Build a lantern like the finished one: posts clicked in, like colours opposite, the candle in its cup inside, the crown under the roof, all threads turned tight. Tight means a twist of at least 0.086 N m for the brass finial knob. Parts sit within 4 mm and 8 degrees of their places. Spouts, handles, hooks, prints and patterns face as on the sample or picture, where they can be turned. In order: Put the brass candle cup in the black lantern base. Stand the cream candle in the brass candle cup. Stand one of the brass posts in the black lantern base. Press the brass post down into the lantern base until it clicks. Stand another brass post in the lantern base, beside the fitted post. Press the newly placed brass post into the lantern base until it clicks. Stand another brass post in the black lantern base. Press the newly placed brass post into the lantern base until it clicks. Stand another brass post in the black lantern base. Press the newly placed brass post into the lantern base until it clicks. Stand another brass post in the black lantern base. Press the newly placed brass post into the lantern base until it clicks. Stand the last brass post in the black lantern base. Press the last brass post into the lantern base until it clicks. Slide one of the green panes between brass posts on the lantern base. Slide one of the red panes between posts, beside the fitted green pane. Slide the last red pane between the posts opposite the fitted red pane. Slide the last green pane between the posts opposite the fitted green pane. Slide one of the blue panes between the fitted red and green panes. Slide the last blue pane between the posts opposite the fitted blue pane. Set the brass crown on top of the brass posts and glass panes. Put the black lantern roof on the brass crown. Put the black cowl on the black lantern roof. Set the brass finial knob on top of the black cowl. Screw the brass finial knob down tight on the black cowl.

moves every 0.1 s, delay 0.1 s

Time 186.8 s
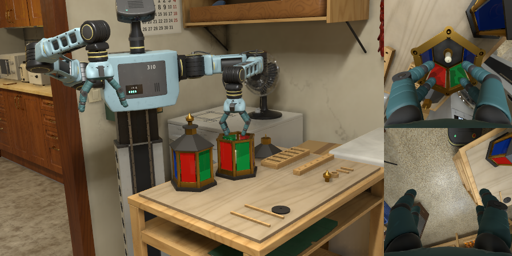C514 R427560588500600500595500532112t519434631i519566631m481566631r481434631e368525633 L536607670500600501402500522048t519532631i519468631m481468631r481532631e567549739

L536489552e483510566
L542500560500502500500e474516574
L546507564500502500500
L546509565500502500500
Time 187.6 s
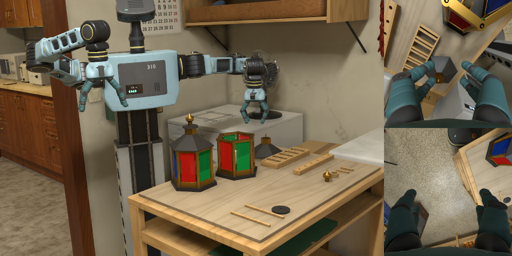C514 R427560589500600500595500532112t519434631i519566631m481566631r481434631e368525633 L561606706499600499403499525048t519532631i519468631m481468631r481532631e546556781

L530538545e474503520
L520542530e485502511
L511537516e495502503
L504526508
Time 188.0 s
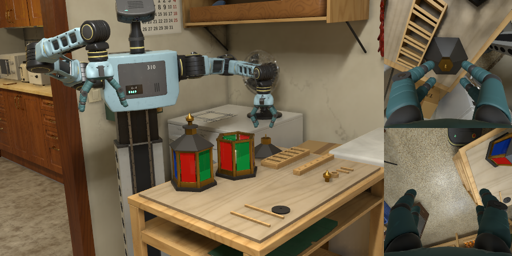C514 R427560589500600500595500532112t519434631i519566631m481566631r481434631e368525633 L572616722499600499404499527048t519532631i519468631m481468631r481532631e536557789

hold
L499505502
hold
hold
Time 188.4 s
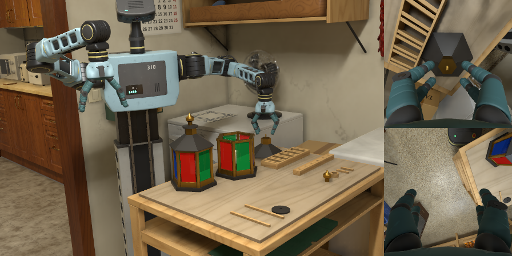C514 R427560588500600500595500532112t519434631i519566631m481566631r481434631e368525633 L573623724499600499404500527048t519532631i519468631m481468631r481532631e536558790

hold
L499510500t500495500i500505501m500505500r500495501
L500520499501501499500
L500524499t500495500m500505500
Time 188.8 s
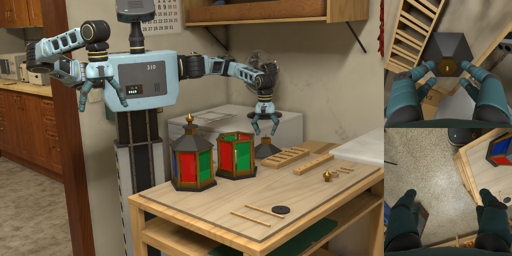C514 R427560588500600500595500532112t519434631i519566631m481566631r481434631e368525633 L573626724500600500404500527041t519529631i519471631m481471631r481529631e536557789

L500521500t500495500i500505500m500505500r500495500
L499514501t500495500i500506500m500506500r500494500e502503498
L499508501t500495500i500506500m500506500r500494500
Lt500495500i500506500m500506500r500494500
